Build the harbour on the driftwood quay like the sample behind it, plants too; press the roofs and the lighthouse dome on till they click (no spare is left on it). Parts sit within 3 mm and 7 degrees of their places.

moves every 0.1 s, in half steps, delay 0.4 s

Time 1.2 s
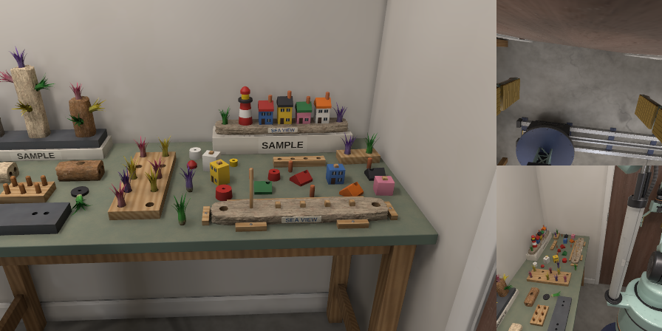C528 R590584281500600500503500400176e501424298

hold
R494496501500498500500
R482486501500494500500
R463468500500488500500
R443450500500480500500
R419432502500472500500
R400418501501464502500
R393410500499462503500
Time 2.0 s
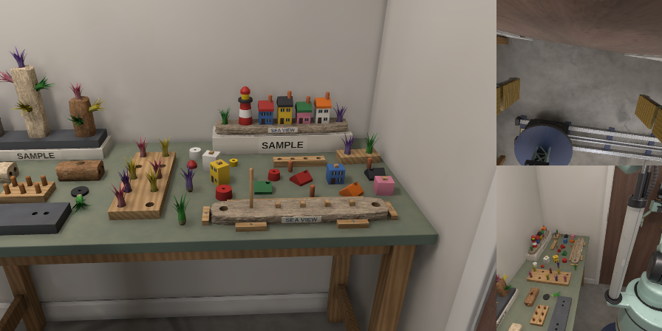C528 R587583281500600500506500400176e499422299

R394410500500464504500
R409418501501470506500
R427428500501476506500
R453448501501484506500
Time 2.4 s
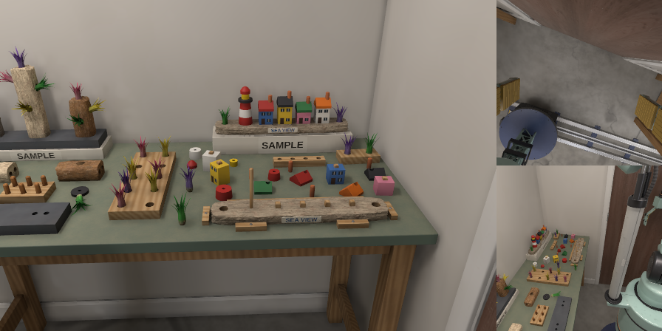C528 R568567281502600500529499404176e482409300

R475468500501492506500
R492484498
R499494498500498504500
hold
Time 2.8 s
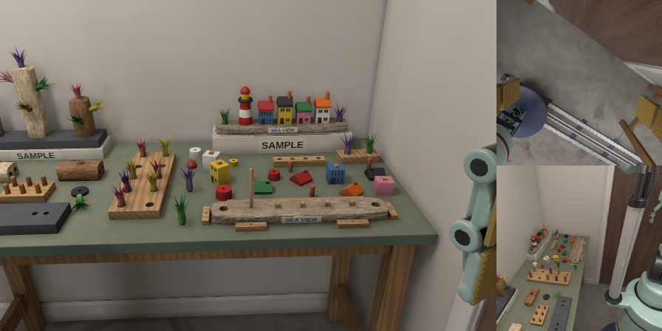C528 R550550281503600500549499413176e458396303

hold
R500502500
B500500503
B500501511
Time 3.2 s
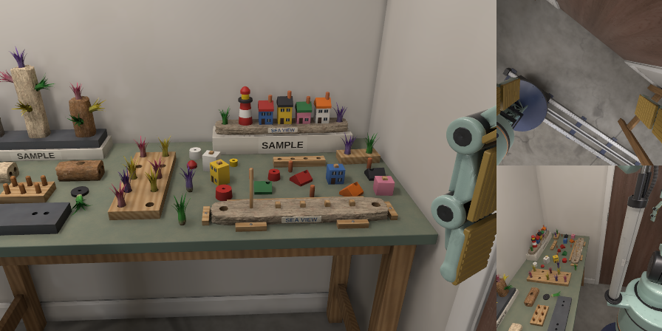C528 R548547281501600500552500414176e454394304

B500503522
B500504534
B500505544
B500507553
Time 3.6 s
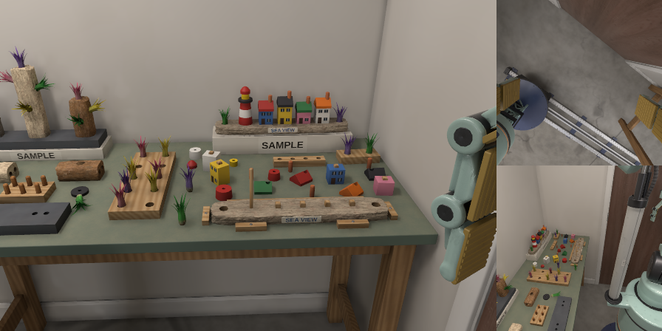C528 R549547282500600500552500415176e455394304

B501508561
B502508568
B501509573
B502510577
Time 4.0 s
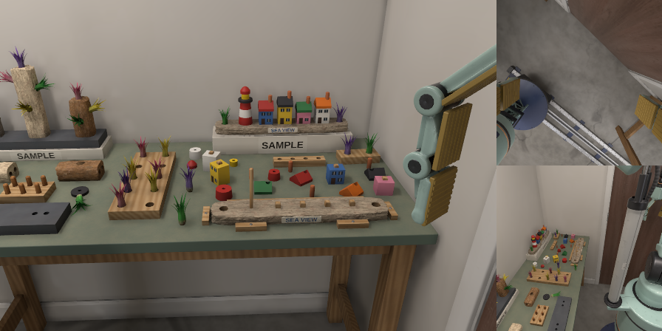C528 R551547302500600500561500421176e456394312

B503510579
B503509579
B504509578
B505508575
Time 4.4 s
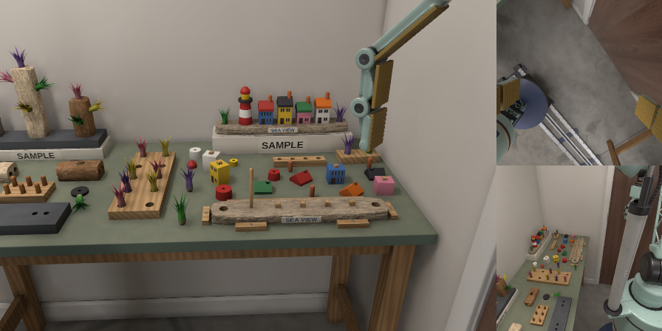C528 R551547341500600499576500435176e456394330

B505508570
B504507565
B504506557
B503504548
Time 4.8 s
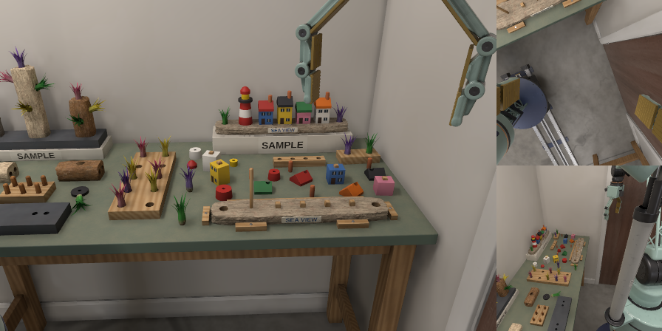C528 R543547384500600499589499455176e453394352

B503503539
B502502528
B502502517
hold
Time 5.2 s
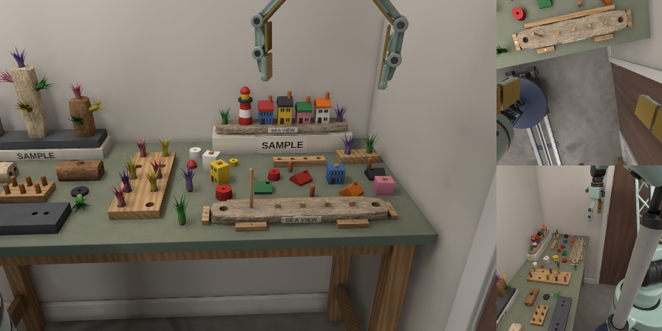C528 R530547416500600499596499472176e447394368

hold
hold
hold
hold
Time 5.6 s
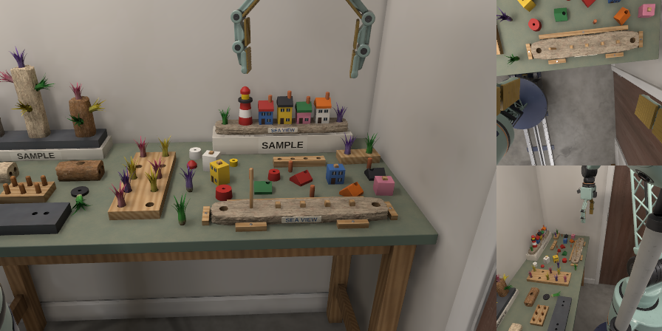C528 R523547428501600499598499480176e443394375

R498502501500500500460
R493508508500494500460
R485516518500486500460
R470532533500476500460
R456546548500464500460
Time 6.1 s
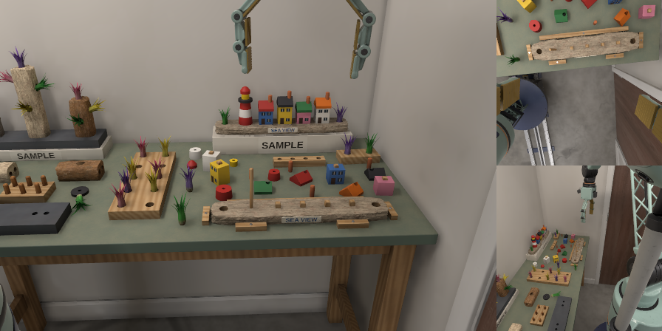C528 R524547427500600500598500479176e443394375

R442562564500452500460
R432574575500442500460
R428580579503438501460
R426580580503438501460
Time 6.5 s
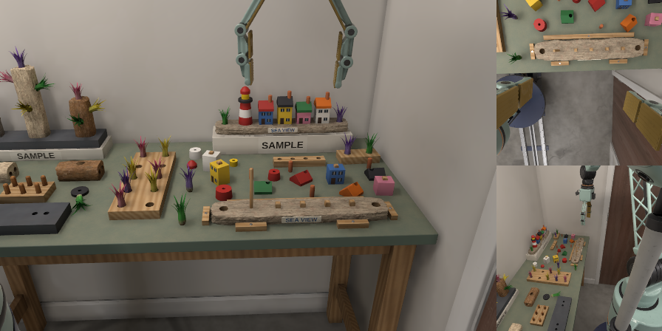C528 R520551431500600500599500490139e444395377

R426578580503440501461
R428580579504442503500
R436580570504448503500
R447580557504456503500
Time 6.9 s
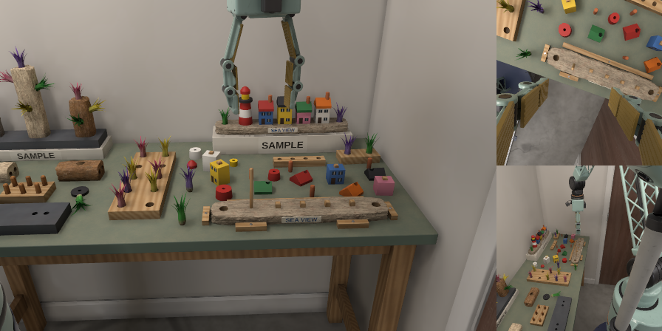C528 R506566446500600499595500530094e444399390

R464580538504470503500
R479582523504482503500
R491580509505492502500
R497580504
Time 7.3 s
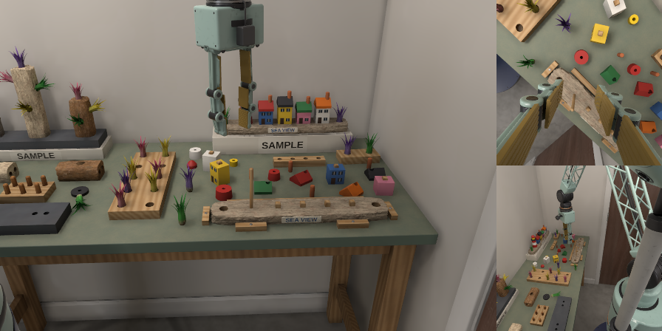C528 R491584463501600498574501568055e444406408

R502580499
R502578499
R499566498
R500554500
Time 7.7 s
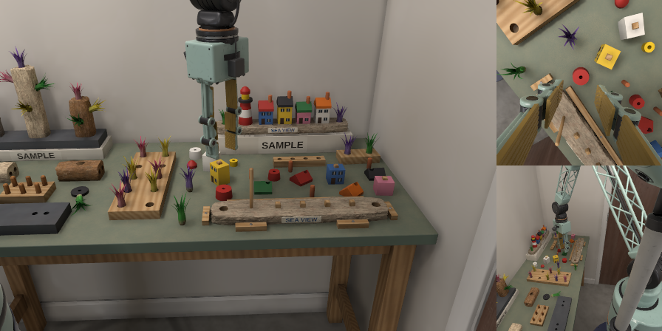C528 R485604469500600499561501579055e451418423

R500536500
R500522500
R500508500
hold
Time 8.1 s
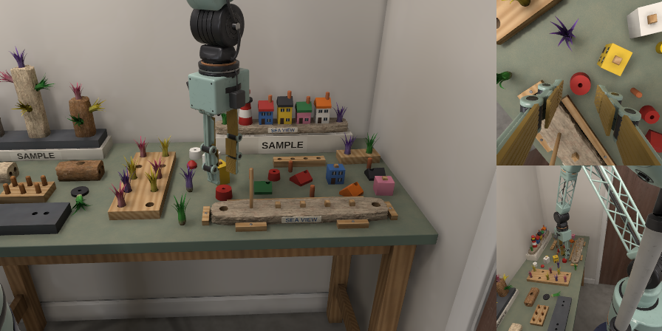C528 R485618469500600499562500579055e456426430

hold
hold
R501504502
R502508503
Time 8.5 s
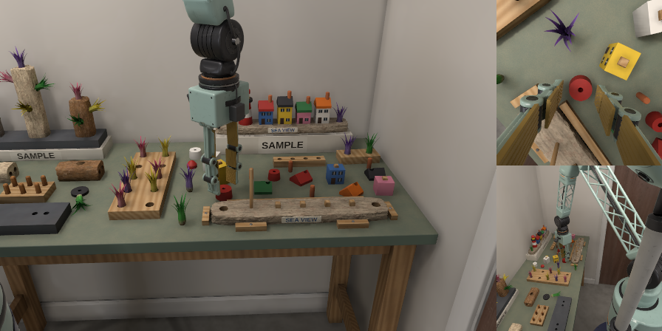C528 R485624469500600500562500579055e459430433

R502514503
R501518502
R500520500
R500520500
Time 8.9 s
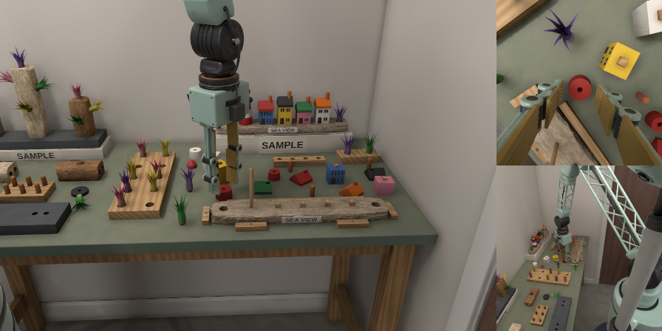C528 R485624469500600500562500579055e459430434

R500516500
R500510500
hold
hold
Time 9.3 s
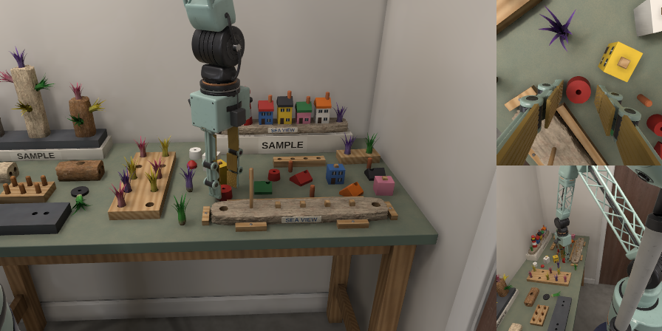C528 R485627469500600500562500579055e460433435

hold
R500500500498500501460
R500500500498500501460
R500500500500500500460
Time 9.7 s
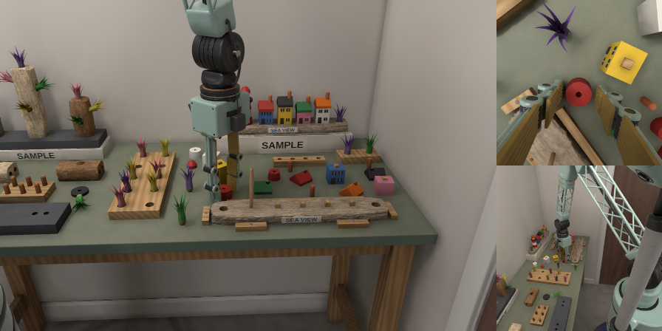C528 R485630469500600500562500579055e461434437

R500500500502500499460
R502500499500500500460
R502500499500500500490
R500500500500500500490
R498500501500500500490
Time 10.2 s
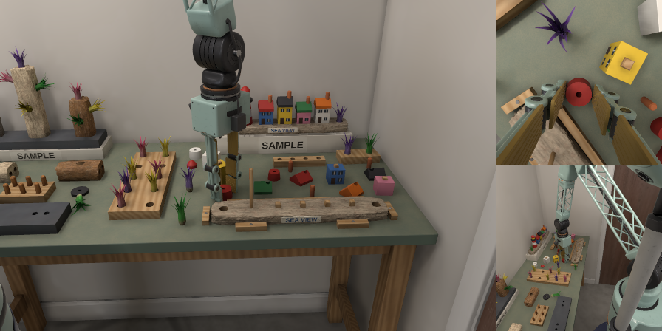C528 R485630469500600499562500579042e461434437

hold
R500500500
hold
hold
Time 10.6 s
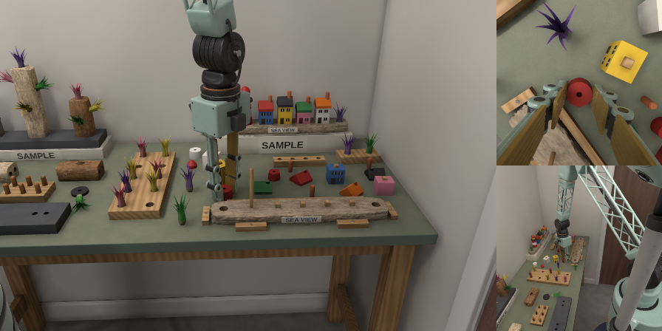C528 R486630469500600500562500579041e462434437

hold
R500492500
R500482500
R500468500
R502454499
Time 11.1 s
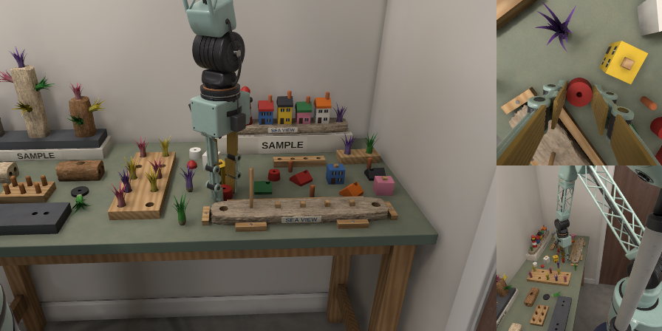C528 R485630469500600500562500579041e461434437

R503436494501496502500
R509424488501492502500
R518418474498484501500
R530418460498474501500
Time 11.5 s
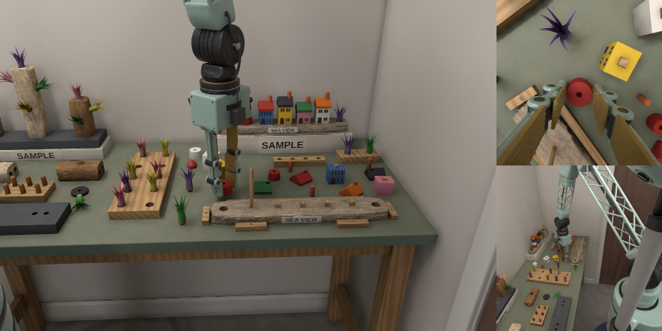C528 R486623469500600500562500579041e459429433

R543422442498462501500
R551428431498456501500
R549444431497458499500
R544462439497462499500
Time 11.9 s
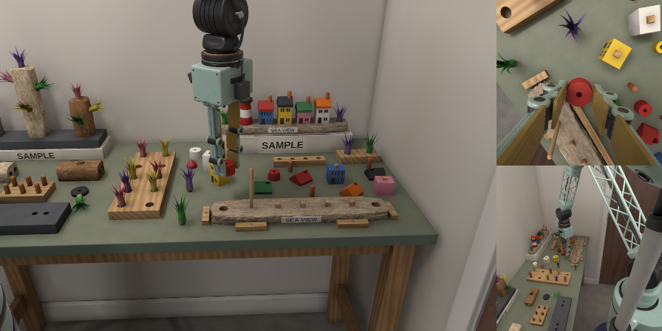C528 R488608465500600501554499584041e455420424

R533490456496470497500
R520510470496482497500
R510520485496492497500
R504518495
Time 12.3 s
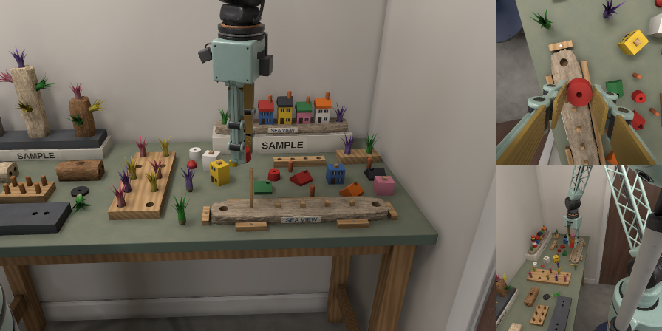C528 R500593450499600502523498597041e455409404

R501510502
hold
hold
R500502500
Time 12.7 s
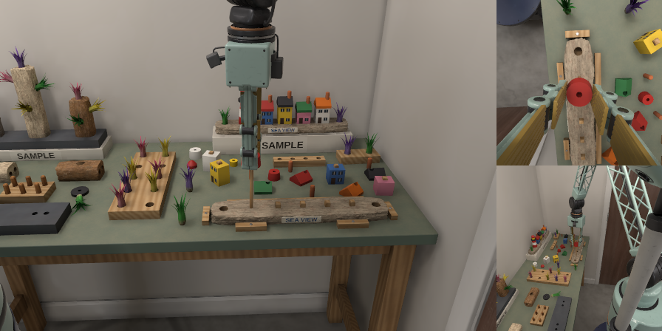C528 R503596446500600500514500599041e458410403

R500506500
R500510500
R500512500
R500512500
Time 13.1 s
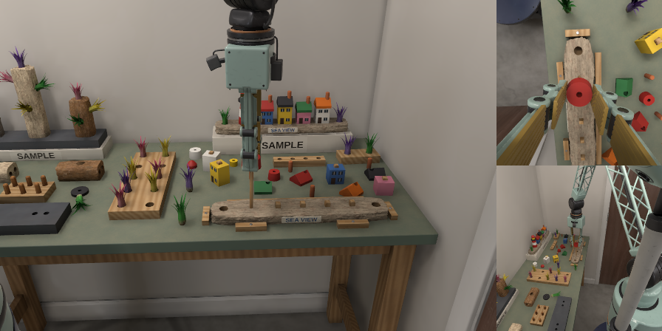C528 R503596446501600500514500599041e458411404

R500508500
hold
hold
R500506500
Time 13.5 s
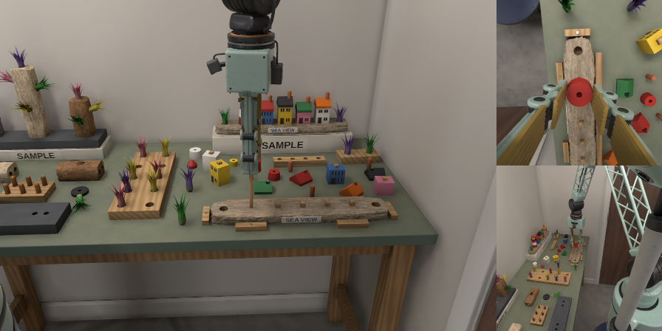C528 R503598446500600500514500599041e459412405

R500518500
R500534500
R500548500
R500564500
R500574500
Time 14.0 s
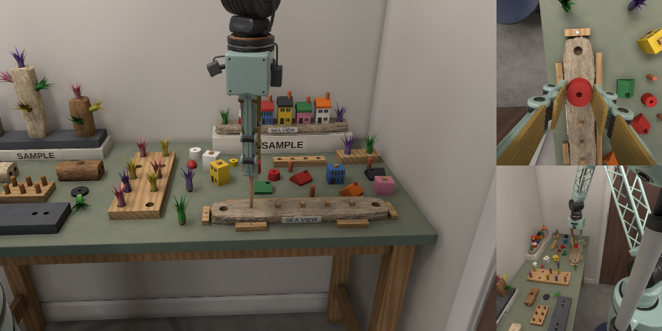C528 R503600446500600500514500599041e460412406

R500568500502498499500
R500556500
R499538498
R499522498
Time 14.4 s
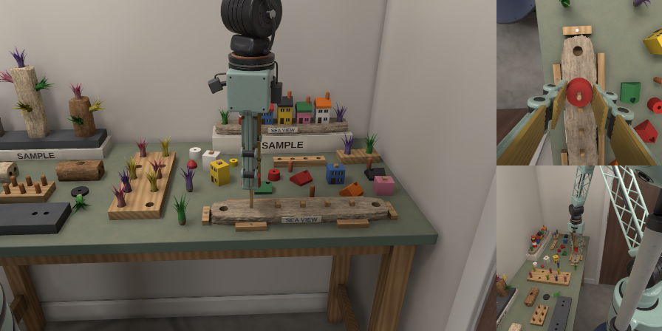C528 R503610446500600500514500599041e466419411

R500508500
hold
hold
R500502500500500500512
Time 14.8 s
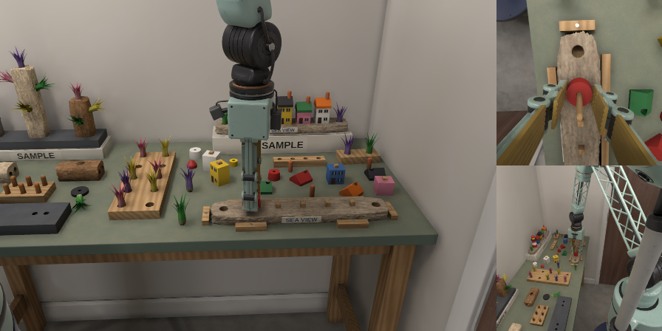C528 R503622446500600500514500599041e473427417

hold
hold
hold
hold
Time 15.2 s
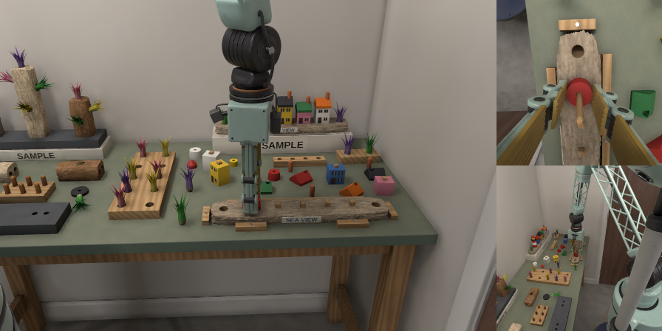C528 R503623446500600500514500599041e473428418

hold
R500492500
R500482500
R498464501
R500448500
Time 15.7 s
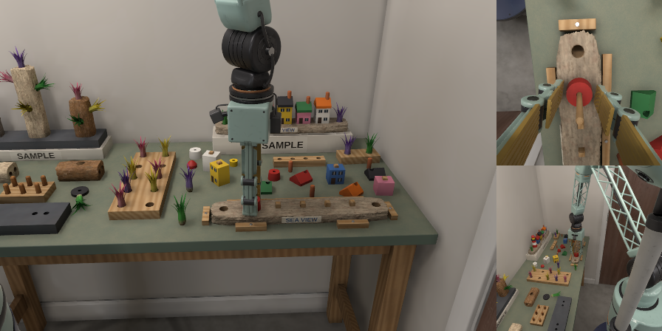C528 R503624446500600500514500599054e473428418

R500430500
R499422503
R492420511
R488424523
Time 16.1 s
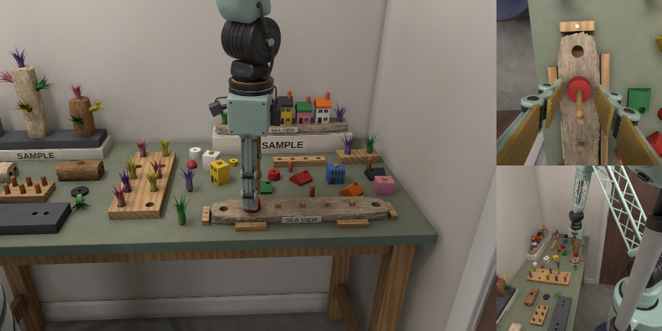C528 R503618446500600500514499599054e471425416

R479438544
R471454562
R460476580
R455490592
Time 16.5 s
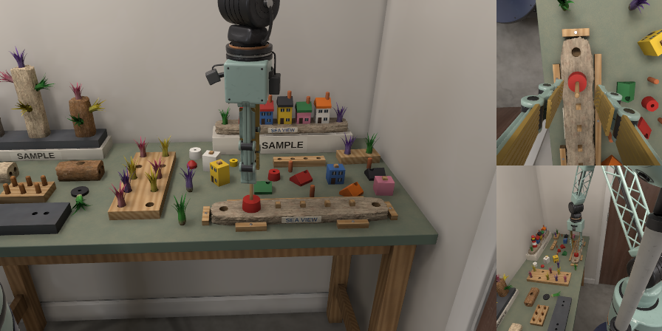C528 R501599449501600501513499599054e459412407

R452498598
R452500598
R451502596
R450504599
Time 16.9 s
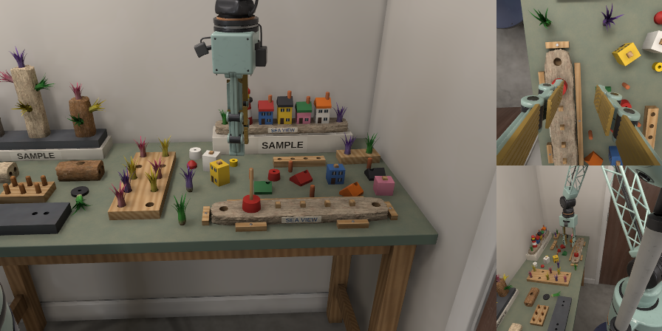C528 R494593462501600500514500599054e452410410

R450508599
R450516599
R450530599504502503500
R452546598
